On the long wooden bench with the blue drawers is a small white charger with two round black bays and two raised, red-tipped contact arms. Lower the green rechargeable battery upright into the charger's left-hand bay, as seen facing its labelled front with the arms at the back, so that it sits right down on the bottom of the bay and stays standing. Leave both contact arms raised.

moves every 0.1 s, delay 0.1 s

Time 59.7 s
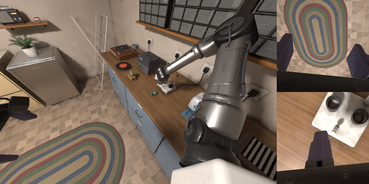C547 R554623394522577559593501464000e591526340 L425568266509599513522511403094e426538180

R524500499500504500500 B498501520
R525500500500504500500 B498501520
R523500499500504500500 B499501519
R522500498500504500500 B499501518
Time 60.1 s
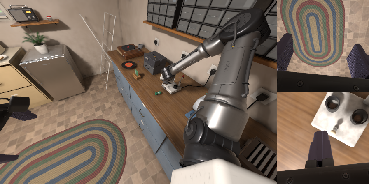C546 R558620398526577558591501459000e588521341 L419566271509599513522511403094e420535185

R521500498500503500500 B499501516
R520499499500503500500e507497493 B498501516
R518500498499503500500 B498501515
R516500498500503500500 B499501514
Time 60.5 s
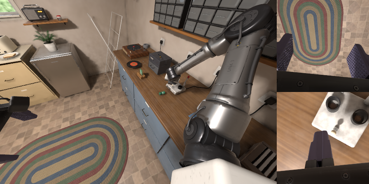C546 R567623393529577556589501454000e590522334 L419569267509599513522511403094e420539181

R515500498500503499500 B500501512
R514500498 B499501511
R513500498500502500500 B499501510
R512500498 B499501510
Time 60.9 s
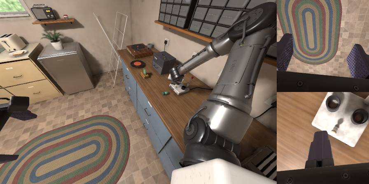C546 R572621401531577555587500451000e590518340 L418566275509599513522511403094e419536189

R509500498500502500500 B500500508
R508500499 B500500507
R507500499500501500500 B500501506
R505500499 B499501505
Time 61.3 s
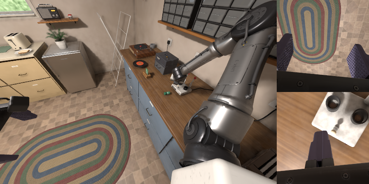C546 R577621400532577554586500449000e591517339 L418566275509599513522511403094e419536189

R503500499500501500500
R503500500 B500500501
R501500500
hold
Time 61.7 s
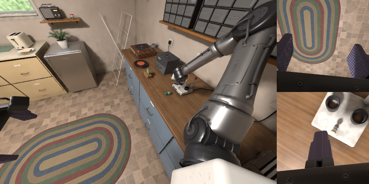C547 R581620392534577554585500447000e593516331 L419566269509599513521511403094e419536183

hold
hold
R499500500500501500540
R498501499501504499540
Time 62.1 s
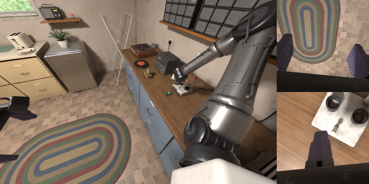C546 R580619398532577554586500449000e594516337 L421565272509599513523511403094e422535186

R495503497502507497540
R491504495503512496540
R488506493504516494540
R487506493504518494540
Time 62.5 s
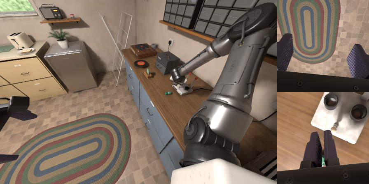C546 R578620397540575553580499440013e592518340 L421565272509599513523511403094e422535186

R487506493504518494535
R487506493505518494500
R487506492505518493500
R486506492504518493500
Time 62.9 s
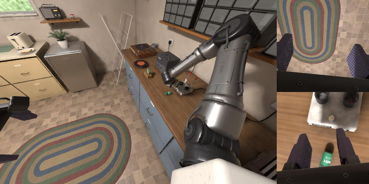C546 R573623394559567544562497422049e587525348 L421565272509599513523511403094e422535186

R486506492504518494500
R486506492505518494500
R487506492504517494500
R490505493503514495500
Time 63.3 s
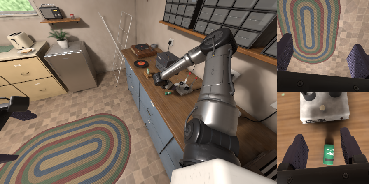C546 R567625390575559531539498408057e583537356 L421565272509599513523511403094e422535186

R493503495502511496500
R496501498
R498500499501502499500
R500500500
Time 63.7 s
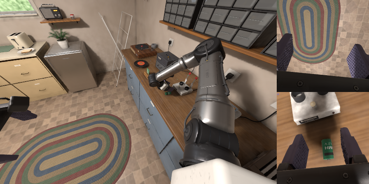C546 R564626388582553520524499403057e582545359 L421565272509599513523511403094e422535186

hold
hold
hold
R500505500
R500510500500501500500
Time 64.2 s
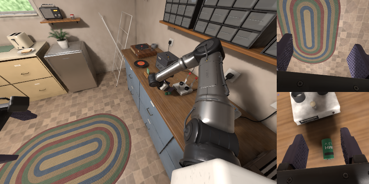C546 R564626388582553520524500403057e582545359 L421565272509599513523511403094e422535186

R500519499
R500526500
R500530499
R500528500
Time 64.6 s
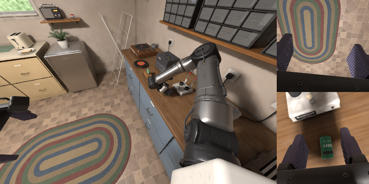C546 R564633388583553519523500403057e581552361 L421565272509599513523511403094e422535186

R500522500
R500515500
R500508500
hold
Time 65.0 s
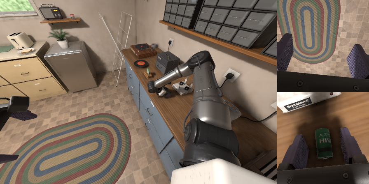C546 R564643388583553519523500403057e581561363 L421565272509599513523511403094e422535186

hold
hold
R499500500500500500460
R499500500500500500460
R500500500500500500460
